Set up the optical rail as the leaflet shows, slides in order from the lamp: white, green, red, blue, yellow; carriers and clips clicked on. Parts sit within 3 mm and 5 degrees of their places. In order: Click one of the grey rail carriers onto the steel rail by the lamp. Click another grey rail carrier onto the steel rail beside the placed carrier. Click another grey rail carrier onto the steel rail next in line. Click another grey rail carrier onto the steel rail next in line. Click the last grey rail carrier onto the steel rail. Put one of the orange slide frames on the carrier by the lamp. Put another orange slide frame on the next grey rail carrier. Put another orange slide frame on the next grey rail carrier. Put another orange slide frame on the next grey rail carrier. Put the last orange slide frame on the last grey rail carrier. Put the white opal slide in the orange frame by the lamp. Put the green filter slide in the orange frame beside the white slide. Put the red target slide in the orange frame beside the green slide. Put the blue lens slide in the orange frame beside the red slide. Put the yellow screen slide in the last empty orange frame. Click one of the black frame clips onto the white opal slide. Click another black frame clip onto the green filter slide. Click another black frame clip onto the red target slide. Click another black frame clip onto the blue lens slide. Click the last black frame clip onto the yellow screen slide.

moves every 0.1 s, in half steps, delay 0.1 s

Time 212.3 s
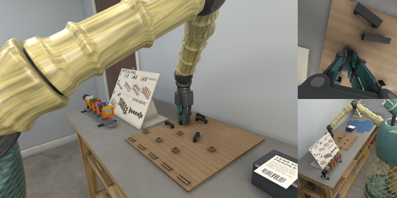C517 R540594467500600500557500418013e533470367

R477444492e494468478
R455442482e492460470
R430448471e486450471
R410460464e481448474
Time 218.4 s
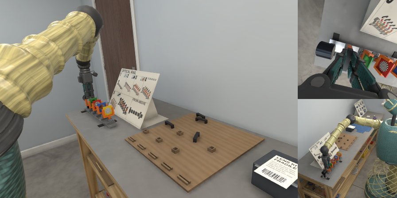C517 R399572540500600500558500419013e445476436

hold
hold
R500510500
R499502498500500500516
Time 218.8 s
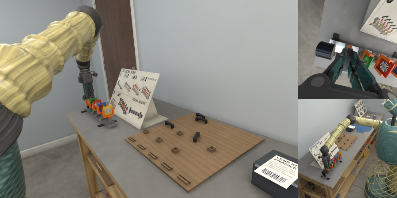C517 R399572540500600500558500419013e445476436

R499500498
hold
hold
hold
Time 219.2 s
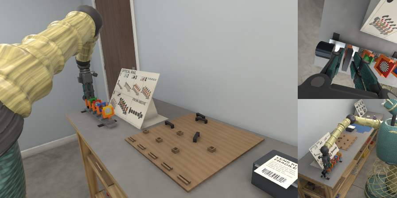C517 R399572540500600500558500419030e445476436

hold
R500480500
R501460497500500500506e508484493
R508440486500494500500
R517434470500486500500
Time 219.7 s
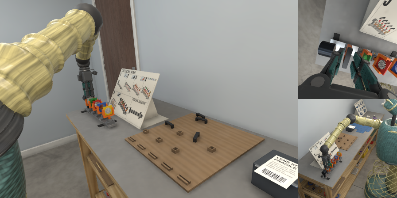C517 R399567539500600500558500419036e447471434

R532440443500482500500
R540454420498480501500e571432446
R547470409498480501500e579440441
R551486404498478501500e578446439
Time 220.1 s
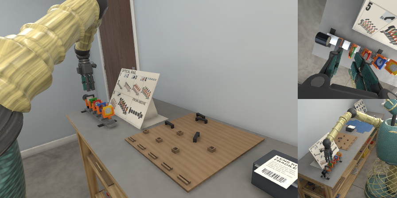C517 R406555526500600500569500428036e461456423

R550496402498478501500e576454439
R549500401498478501500e575460437
R549504401497478499500e573468438
R552504401497480499500e570472437
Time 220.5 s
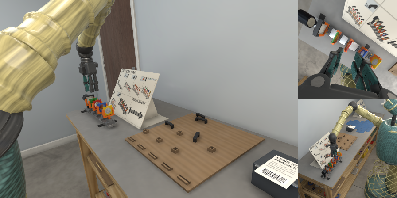C517 R417554504500600501580501440036e477447409

R552504401498480501500e568474434
R549504401498478501500e567478432
R549504401497478499500e567484432
R550506402497478499500e563488429
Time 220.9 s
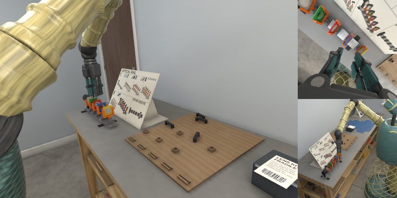C517 R428555483500600501589501454036e492441393

R551506404497478499500e562490428
R553504403498478501500e564494422
R558504407498480501500e565498419
R567506411497480499500e565506417
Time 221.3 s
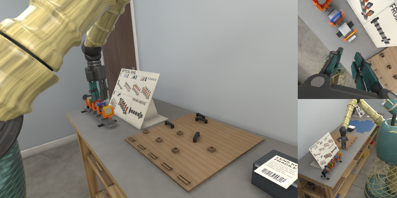C517 R440556462500600501595501469036e506440376

R576504427499478498500e567514416
R586506442500478500500e568524418
R599506460498480501500e565532424
R605506479497480499500e558538432
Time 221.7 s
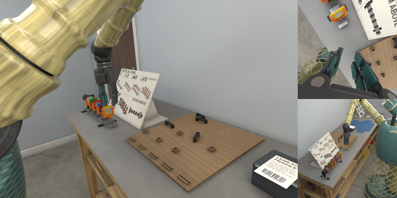C517 R458557446499600501599501485036e521445357

R606506500499478498500e549540449
R607506515499478498500e543540462
R605504527499480498500e533540477
R606506536499478498500e529540486
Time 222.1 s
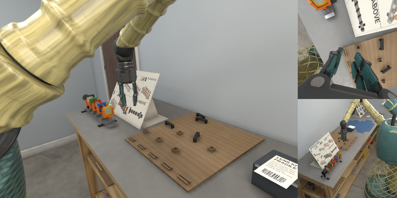C517 R481558447499600500600501502036e531454347

R602510538499478498500e525538495
R602518538499480498500e523538503
R597532537501480497500e521540509
R590548534502478499500e520544514
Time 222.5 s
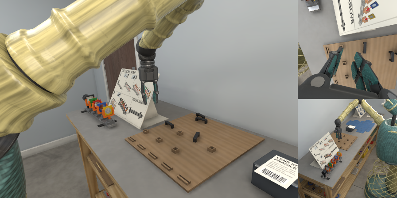C517 R504561455499600499598501518036e536463347

R576566528502478499500e518548520
R557576523501480497500e516548523
R534574515501480497500
R516564507502480499500
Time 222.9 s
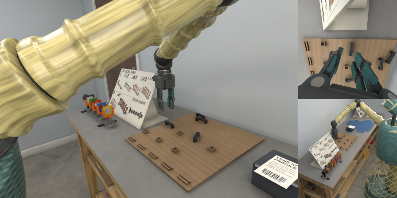C517 R519576460499600499594501533036e540473352

R506544503502484499500
R503528501502490499500
R500512500500494500500
hold
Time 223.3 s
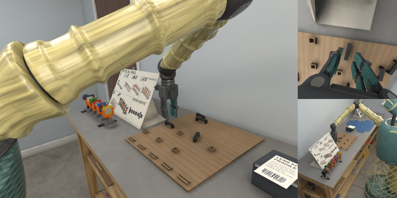C517 R520584461500600500590500543036e541476354

hold
hold
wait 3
R498514501
R498530501502498499500e504516507
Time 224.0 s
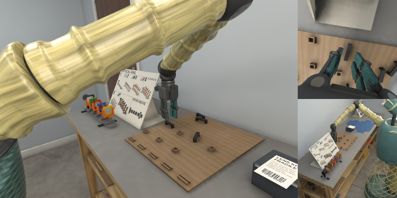C517 R520585461500600500590500544036e540476354

R500542500e505520509
R499542498500498500500e504522511
R499532498499496498500e503518510
R498520501e501510506
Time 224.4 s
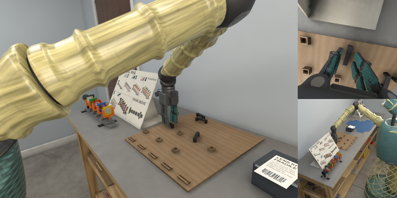C517 R520594461500600500589500545036e541481356

R498508501e501504502
Re502502499
hold
R500500500500500500464
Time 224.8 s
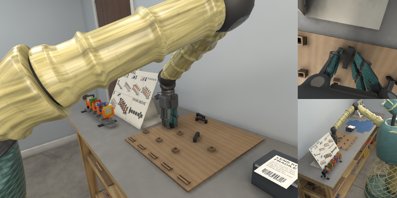C517 R520595461501600500589500546036e542482357

hold
hold
hold
hold
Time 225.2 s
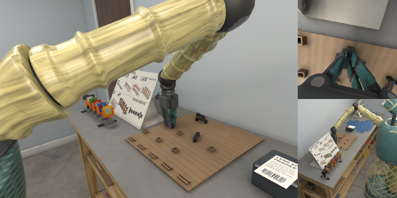C517 R520596461501600500589500546013e542482357

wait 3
R497482499
R497460499500502500500
R492440498500508500500
R482426492500514500500
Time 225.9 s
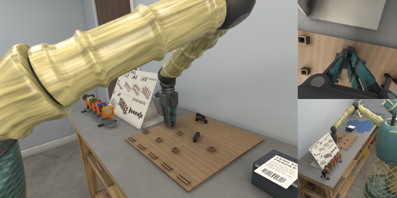C517 R520590461501600500589500545013e541477355

R462422482500518500500e491458473
R441426474500520500500e490458471
R426442466498522501500e485456478
R413458460498524501500e482456485
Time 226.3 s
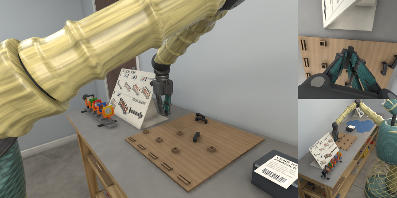C517 R510574456501600501595499532013e538467348

R406474457498524501500e482460489
R406482457498522501500e482464496
R404488456498522501500e480466505
R401492460498524501500e476464511
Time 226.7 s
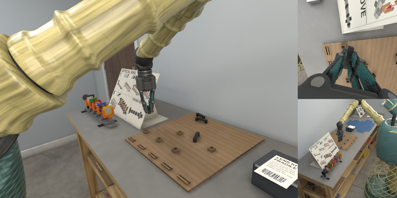C517 R490568446501600501599499514013e534459347

R398494471498524501500e469464527
R395494481499524503500e463462540
R397492501499522503500e454462556
R399492521498522501500e447466572
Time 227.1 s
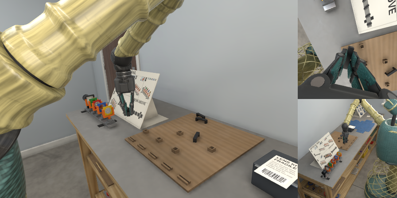C517 R468567441501600500600499496013e525450356

R407492546500524500500e442474584
R417492564501524502500e438480586
R426492577501522502500e440488585
R438492586501522502500e441496582
